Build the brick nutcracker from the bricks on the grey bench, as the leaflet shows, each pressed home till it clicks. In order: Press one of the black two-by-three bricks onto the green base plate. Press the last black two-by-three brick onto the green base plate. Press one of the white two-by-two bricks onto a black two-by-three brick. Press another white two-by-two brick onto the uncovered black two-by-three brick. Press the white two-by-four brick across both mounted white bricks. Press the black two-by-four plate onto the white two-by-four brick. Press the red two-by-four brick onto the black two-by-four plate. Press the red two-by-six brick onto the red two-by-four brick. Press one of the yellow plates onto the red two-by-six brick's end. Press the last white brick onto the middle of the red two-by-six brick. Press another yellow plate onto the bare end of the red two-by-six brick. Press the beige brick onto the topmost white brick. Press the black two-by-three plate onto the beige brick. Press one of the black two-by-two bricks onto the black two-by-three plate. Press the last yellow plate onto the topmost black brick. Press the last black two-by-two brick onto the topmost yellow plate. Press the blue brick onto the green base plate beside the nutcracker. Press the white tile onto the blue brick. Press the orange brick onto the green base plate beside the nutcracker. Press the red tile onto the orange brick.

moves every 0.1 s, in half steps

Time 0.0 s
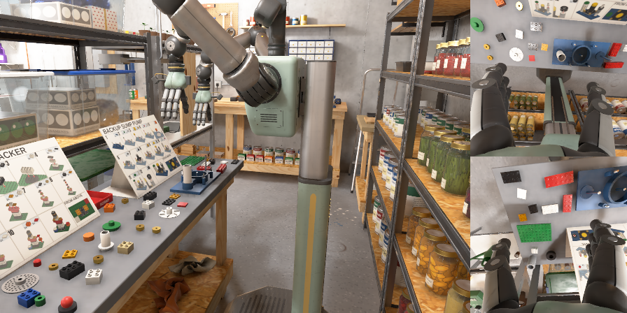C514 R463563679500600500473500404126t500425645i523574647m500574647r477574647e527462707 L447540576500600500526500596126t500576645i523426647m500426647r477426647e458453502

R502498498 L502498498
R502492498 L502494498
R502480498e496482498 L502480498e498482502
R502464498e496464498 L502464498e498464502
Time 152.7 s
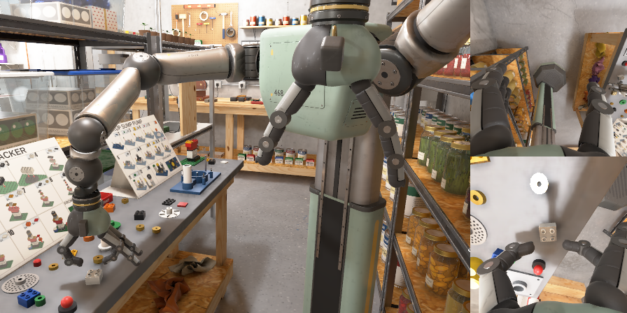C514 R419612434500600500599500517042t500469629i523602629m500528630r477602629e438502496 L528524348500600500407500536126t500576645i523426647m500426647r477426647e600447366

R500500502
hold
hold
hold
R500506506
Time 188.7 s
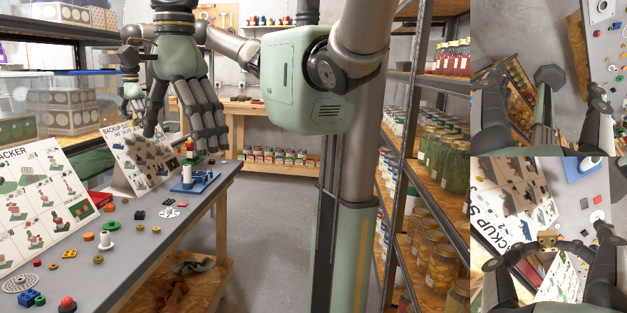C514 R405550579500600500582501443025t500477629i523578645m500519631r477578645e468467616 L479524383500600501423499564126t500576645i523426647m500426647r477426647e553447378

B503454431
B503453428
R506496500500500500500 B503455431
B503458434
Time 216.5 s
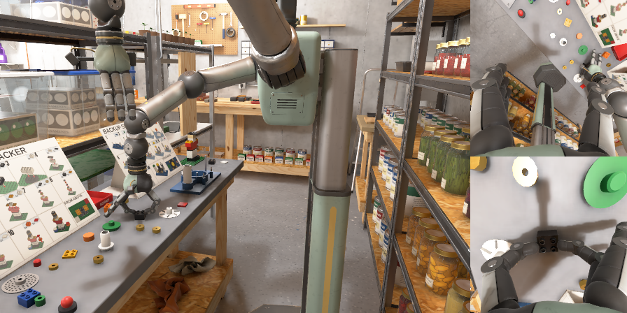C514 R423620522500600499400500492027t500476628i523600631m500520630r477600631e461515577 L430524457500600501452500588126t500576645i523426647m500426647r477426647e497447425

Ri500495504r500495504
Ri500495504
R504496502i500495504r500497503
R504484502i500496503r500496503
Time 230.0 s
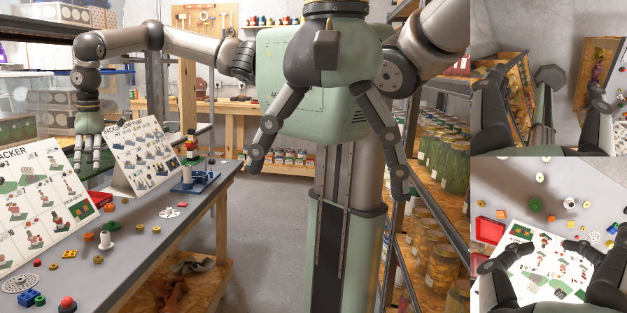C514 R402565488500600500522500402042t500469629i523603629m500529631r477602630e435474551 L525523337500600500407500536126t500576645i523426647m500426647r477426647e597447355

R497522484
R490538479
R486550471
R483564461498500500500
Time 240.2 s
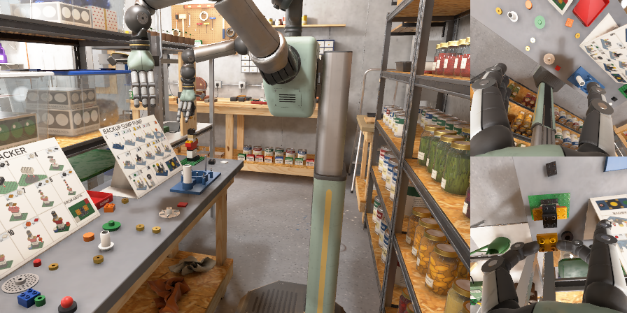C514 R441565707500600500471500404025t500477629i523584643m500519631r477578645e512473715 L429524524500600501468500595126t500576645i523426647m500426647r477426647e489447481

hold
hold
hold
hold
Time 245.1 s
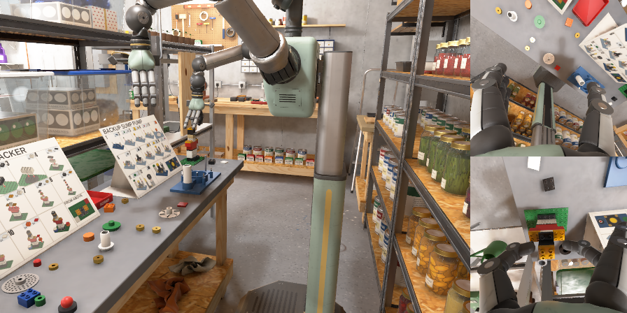C514 R453576700496600499473498404041t500470629i523601630m500528630r477601630e522478724 L429524524500600501469500595126t500576645i523426647m500426647r477426647e489447481

R574560469501492508500i500501499
R570570469503490510500
R556578474503490508500
R541582481501492508500i500501499e517554513
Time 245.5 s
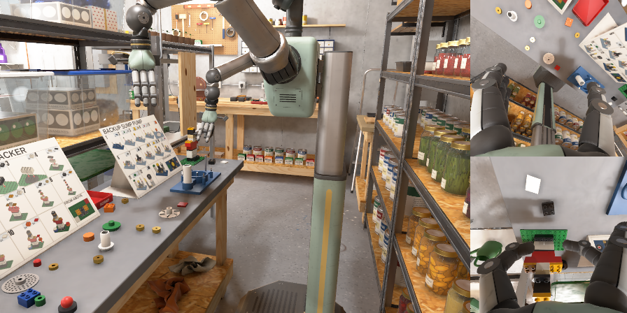C514 R468592694490600500480498402042t500469629i523601630m500529630r477602629e530487730 L430523525500600500469500595126t500576645i523426647m500426647r477426647e489447481

R523578490500494506500i500502498
R514570497500494506500
R506554498
R506542498500496502500
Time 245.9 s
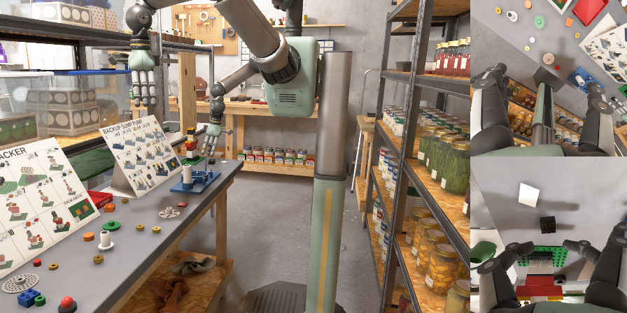C514 R471607693487599500484497401042t500469629i523601631m500529630r477602629e531496731 L429524525500600500469500595126t500576645i523426647m500426647r477426647e489447481

R502528500500498502500
R502518500
R502510500
R502504500
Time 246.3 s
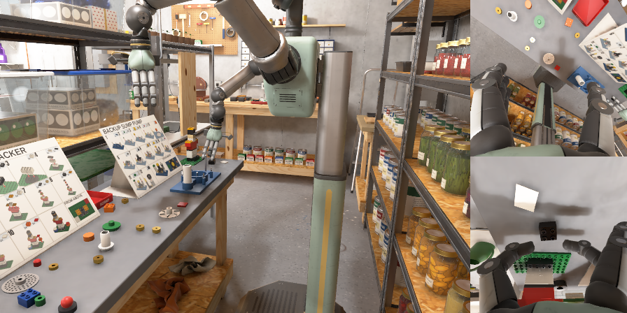C514 R471612693486599500484497401042t500469629i523601631m500529630r477602629e530498730 L429524525500600500469500595126t500576645i523426647m500426647r477426647e489447481

hold
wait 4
R502506500500498500500
R502512498
R502520498
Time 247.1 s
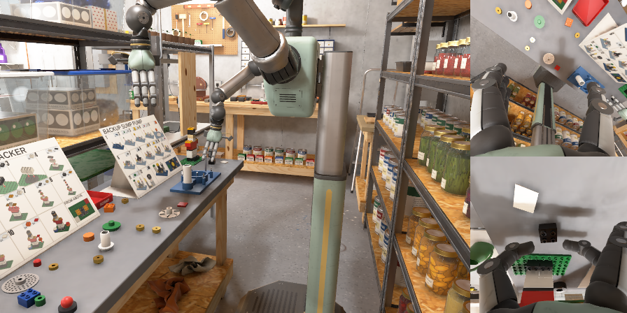C514 R471614692486599499485497401042t500469629i523601631m500529630r477602629e530499730 L429524525500600500469500595126t500576645i523426647m500426647r477426647e489447481

R500524500t500503500i500502498m500498500
R502522500t500506500m500495500
R502516500t500509500m500492500
R502510500i500502498m500493500
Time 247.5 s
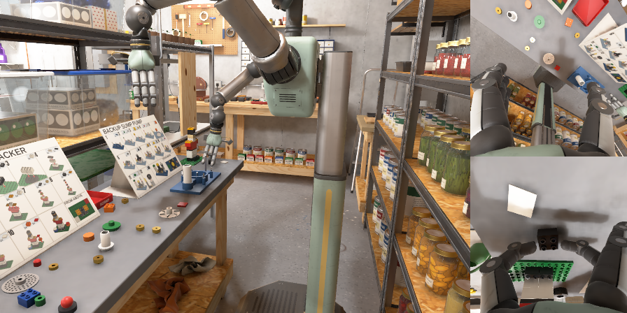C514 R471619692486599500485497401034t500474629i523601631m500525630r477602629e528502729 L429524525500600500469500595126t500576645i523426647m500426647r477426647e489447481

Rt500501499i500501499m500497499r500499501
R502500500t500496499i500502498m500500501r500501500
Rt500499499i500502498m500496499r500499501
Ri500500499m500495498r500496503
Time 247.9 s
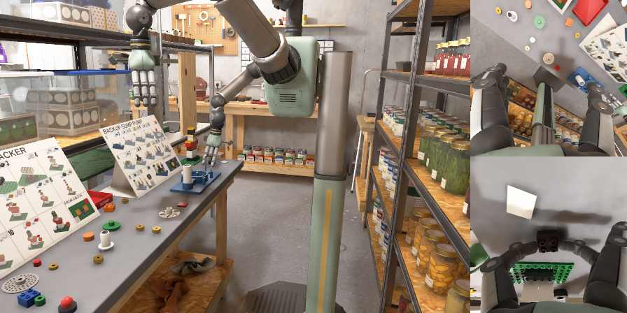C514 R471620692486599499485497401030t500474629i523600632m500522631r477603629e528502729 L429524525500600500469500595126t500576645i523426647m500426647r477426647e489447481

Rt500504498i500498501m500493497r500495504
Rt500504499i500498502m500494498r500497503
Ri500499501r500499500
R502496500i500501499m500496499r500501499
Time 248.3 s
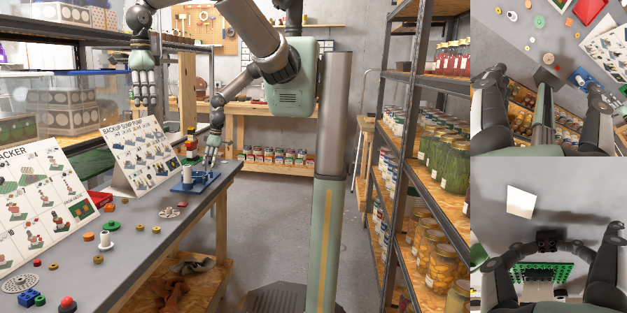C514 R471620692486599499485497401026t500475629i523595636m500519630r477595636e528502729 L429524525500600500469500595126t500576645i523426647m500426647r477426647e489447481

R502486500e496490498
R502472500t500504499m500495499r500497502e500484500
R502454498e506478504
R502438500500502500500t500505498m500494498e511468507
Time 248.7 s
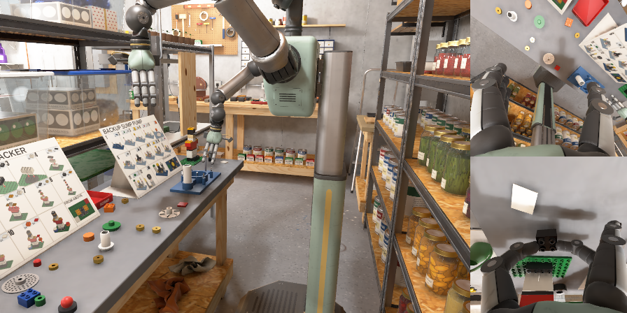C514 R471614692486599499485497401025t500476629i523593638m500519630r477593637e529499730 L429524525500600500469500595126t500576645i523426647m500426647r477426647e489447481

R502422500500504500500t500506498i500502498m500492497r500496503
R500406500500504500500i500502499m500491496r500495503
R498396500500506498500
R492390503500508498500t500507497i500501499m500489495r500496502
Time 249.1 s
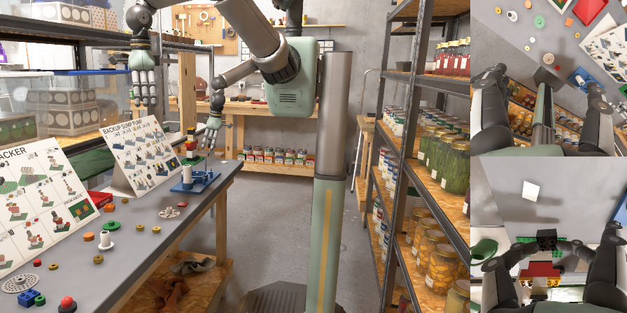C514 R470594692486599500482497402025t500476629i523593637m500519631r477588640e534490732 L430524525500600500469500595126t500576645i523426647m500426647r477426647e489447481

R486388507502508498500t500508497m500488495r500495503e506450498
R479394510502508498500t500509496i500497502m500487494r500495503e495450492
R461406515500508500500i500495503r500494503e485456487
R445422522500508500500i500494504m500486493
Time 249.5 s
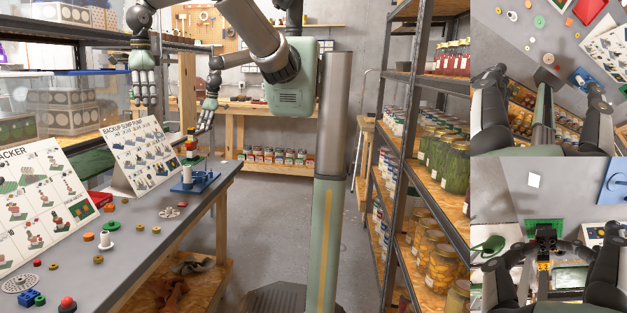C514 R465571695486599501476498403025t500476629i523591639m500519631r477583643e535480731 L429524525500600500469500595126t500576645i523426647m500426647r477426647e489447481

R434446529500508498500i500494503r500496502
R430470531502506498500i500495503
R436488531502504500500
R446500526i500495502r500498501
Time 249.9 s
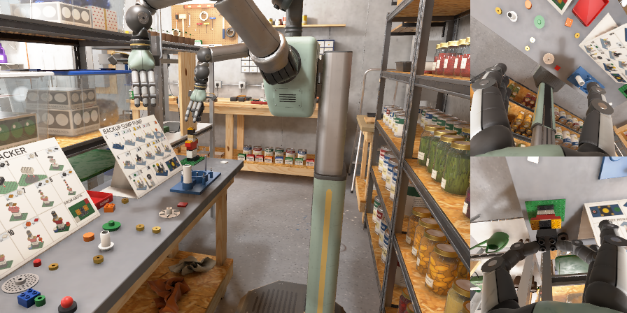C514 R450564701487599502472498404025t500476629i523584642m500519631r477579645e526476726 L429524525500600500469500595126t500576645i523426647m500426647r477426647e489447481

R461510519500502502500
R477518512
R490518507500502502500i500497501
R500516502
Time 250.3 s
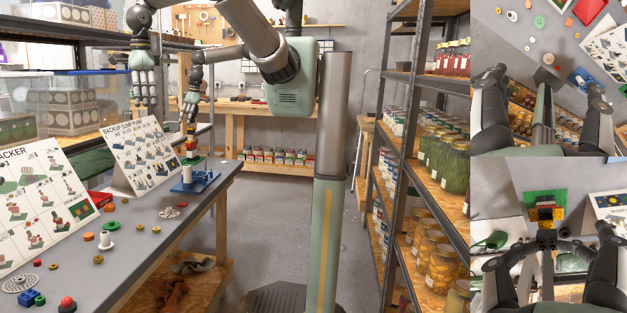C514 R443567704487599502470498405025t500476629i523579644m500519631r477578645e521478724 L429524525500600500469500595126t500576645i523426647m500426647r477426647e489447481

R502508500
R502504500
hold
hold
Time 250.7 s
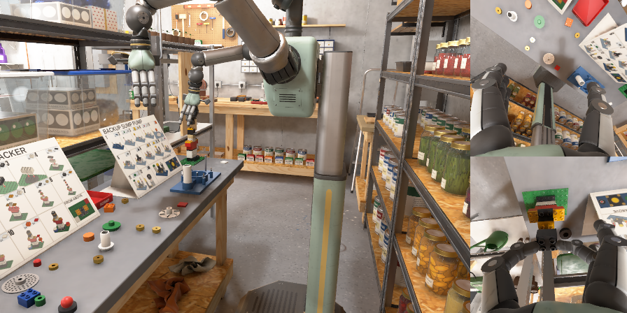C514 R443569704486599502470498405025t500476630i523578645m500519631r477578645e521479724 L429524525500600500469500595126t500576645i523426647m500426647r477426647e489447481

hold
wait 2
R504506500502500500500t500510495m500485493e492496495
R504512502
R504514502502500498500
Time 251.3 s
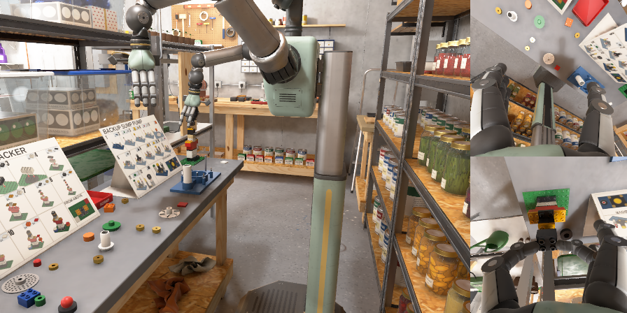C514 R443570704487599503470499405025t500476629i523578645m500519631r477578645e521478723 L429524525500600500469500595126t500576645i523426647m500426647r477426647e489447481

R504514500
R502510500m500486493
R502508500t500511494m500484491
R502508500t500513493m500481489
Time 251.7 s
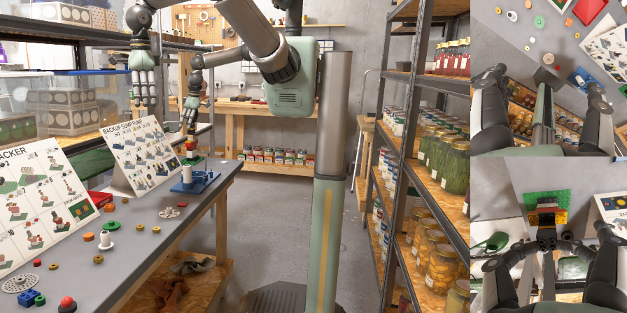C514 R443573704487599503470499405025t500476629i523578645m500519631r477578645e520480723 L429524525500600500469500595126t500576645i523426647m500426647r477426647e489447481

R504508500
R504514502
R506520502500500498500
R506524504
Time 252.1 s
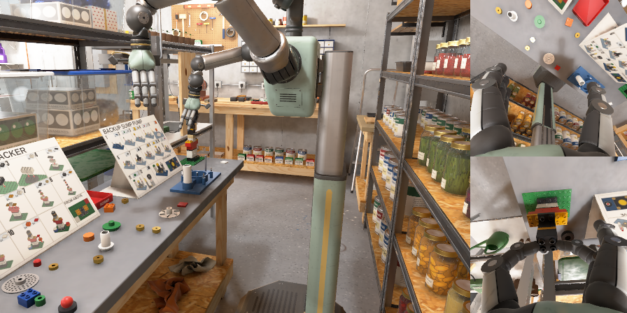C514 R443574704487599504470500405025t500476629i523578645m500519630r477578645e520480723 L430524524500600501469499595126t500576645i523426647m500426647r477426647e489447481

R506524504500500496500
R508524503
hold
hold
hold
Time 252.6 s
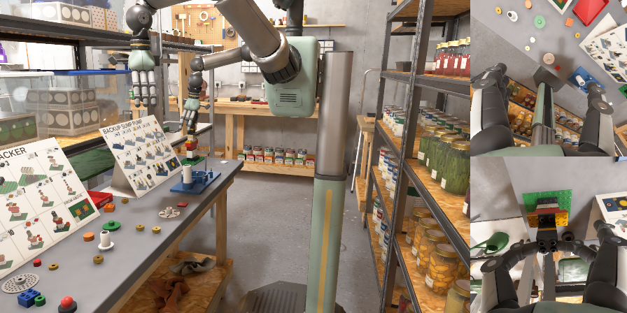C514 R443575705488599504470500405026t500476628i523578645m500520629r477578645e519481723 L430524524500600501469499595126t500576645i523426647m500426647r477426647e489447481

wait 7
R508516503t500512495m500481492
R506506502t500506498m500490497
R504494500500500500500t500500499m500499500
R502492500t500499500m500501500
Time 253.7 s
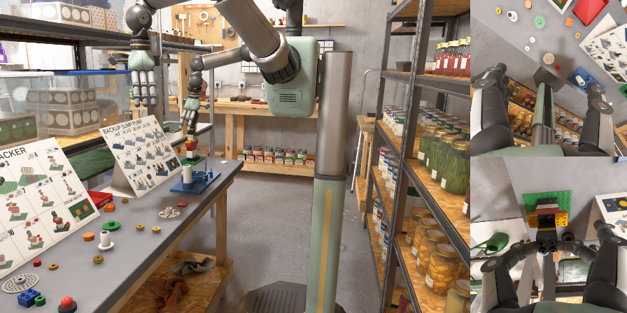C514 R443575704488599504470500405025t500476629i523578645m500519630r477578645e519481723 L429524524500600500468500595126t500576645i523426647m500426647r477426647e489447481

hold
Rt500498500
R504494498m500502500
R502484498t500494500i500509495m500507500r500509495
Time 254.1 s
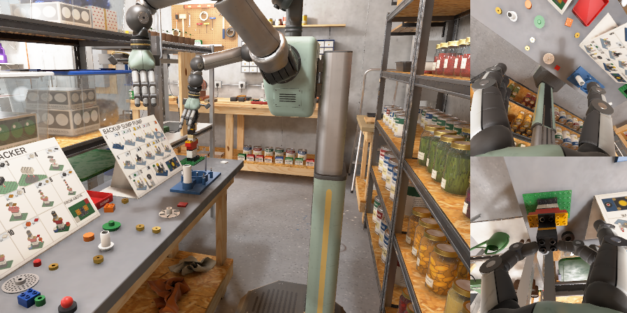C514 R444574704488599504470500405028t500475628i523578645m500520630r477578645e519480723 L429524525500600500469500595126t500576645i523426647m500426647r477426647e489447481

R502472500t500495501i500517491m500507501r500514492
R506462500502494500500i500515491m500506501r500517490
R510456495502486502500t500501501i500512492m500501501r500513491
R521464484500474504500t500499500i500510492m500503500r500511492e521480507
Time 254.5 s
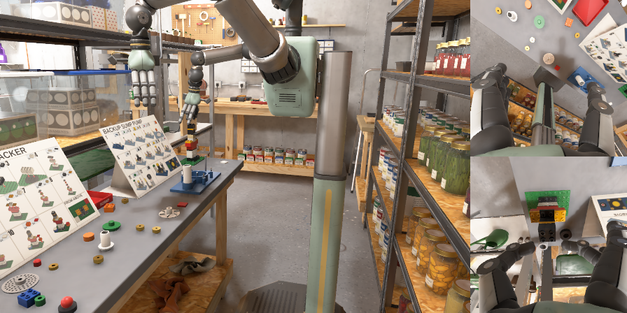C514 R444566704487599504475500403039t500471629i523594636m500527630r477594636e521477723 L429524525500600500469500595126t500576645i523426647m500426647r477426647e489447481

R532478476500464504500t500499500m500502500r500508494
R538488473500458504500i500505496
R538494473500458504500i500503498r500502498
R536498473498460504500
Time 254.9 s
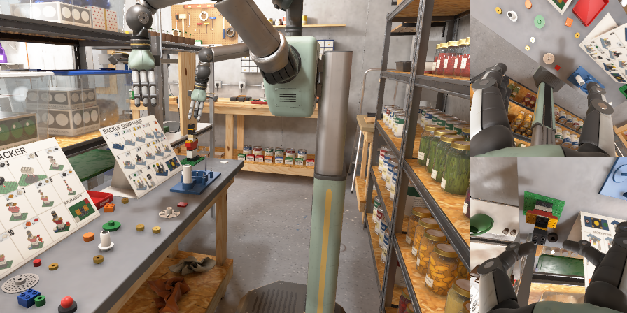C514 R451563698483599500505501400041t500470629i523602630m500529630r477602630e529476727 L430524525500600500469500595126t500576645i523426647m500426647r477426647e489447481

R532500476498464504500r500501499
R529500478498470504500r500503497
R525502482500476502500
R521506486500484502500
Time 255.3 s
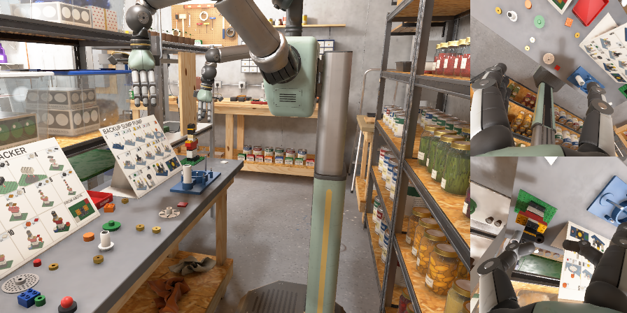C514 R457563694481598495526500403041t500470629i523603629m500529630r477600631e535477730 L429524525500600500469500595126t500576645i523426647m500426647r477426647e489447481

R515508489498488502500
hold
hold
hold
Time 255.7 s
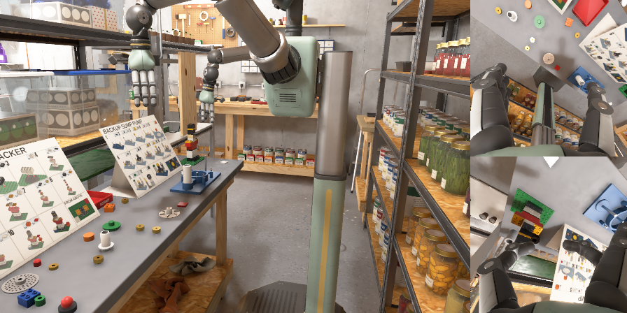C514 R459565692480598493533500406041t500470629i523603629m500529630r477600631e537478731 L429524525500600500469500595126t500576645i523426647m500426647r477426647e489447481

B501503504
B502512515
B503525531
B504537547
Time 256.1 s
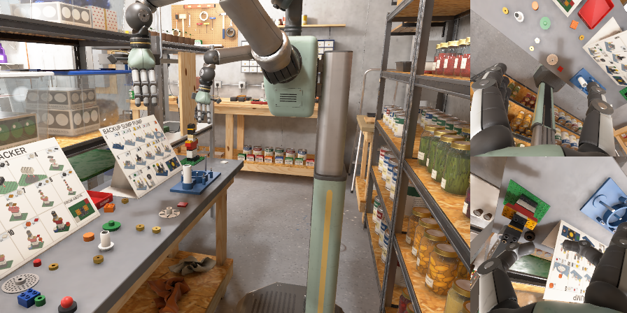C514 R455565687480598492536499407041t500470629i523603629m500529630r477600631e528478724 L431523519500600500466500594126t500576645i523426647m500426647r477426647e492447472

B505546558
B506552565
B506552565
R508498505500500500500 B505549562
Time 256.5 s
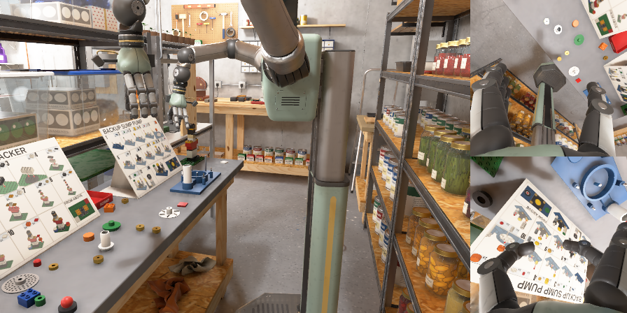C514 R429565637483598489555500416041t500470629i523603629m500529630r477600631e496478694 L440524467500600501447499585126t500576645i523426647m500426647r477426647e509447439

B504543555
B504533543
B503521528
B502510513
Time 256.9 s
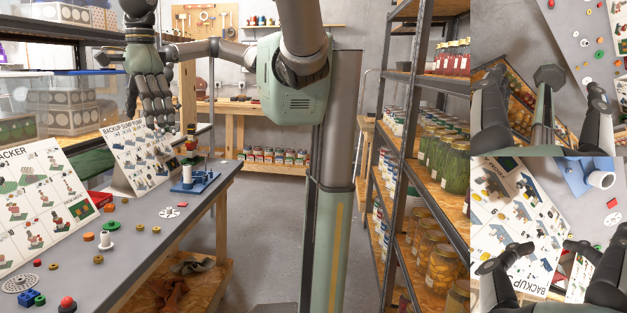C514 R420564604484598487565501424041t500470629i523603629m500529630r477600631e477478669 L453524436500600501436499577126t500576645i523426647m500426647r477426647e524447419

R499504510 B504507511
B509515523
B515527539
B520537553
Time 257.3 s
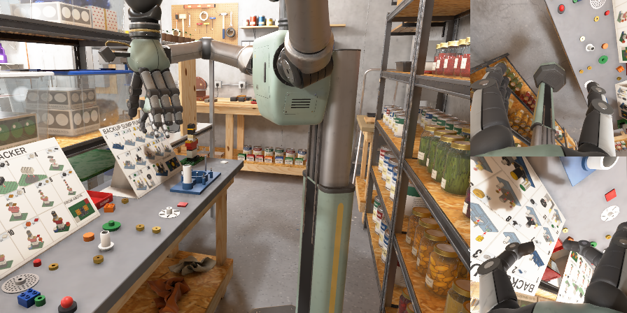C514 R413565591485598484571499429041t500470629i523603629m500529630r477600631e466478656 L458522427500600499431501572126t500576645i523426647m500426647r477426647e530447410

B523544562
B523547565
B522545563
B520539556
